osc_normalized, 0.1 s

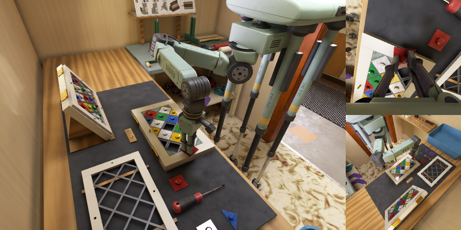R 585 179 85, 0 1 -100, 91 40 0, 20. Base. Camera 887 592 622, -38 -69 -61, -89 46 3

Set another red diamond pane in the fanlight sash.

[-0.002, -0.131, 0.001, -0.001, 0.006, 0.091, 1.00, 0.000, 0.000, 0.000]
